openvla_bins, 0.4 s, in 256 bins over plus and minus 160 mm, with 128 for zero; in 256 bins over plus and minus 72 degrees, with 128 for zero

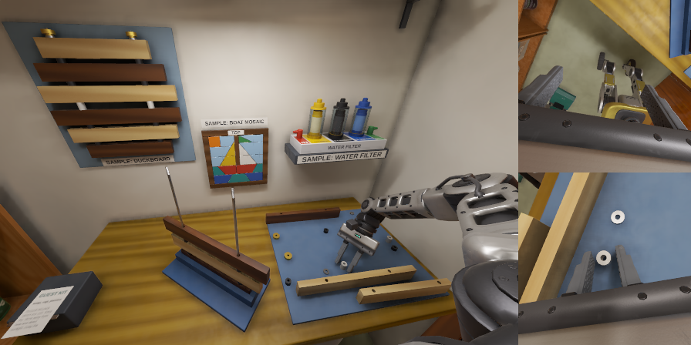R 283 305 595, -45 89 4, -65 -36 67, 31. L -340 99 98, 0 88 48, 85 -26 47, 110. Base. Head -32 29. Camera 579, 0 -88 -48

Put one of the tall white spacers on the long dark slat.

128 128 128 128 128 128 0 128 128 128 128 128 128 255 128 128 128 128 128
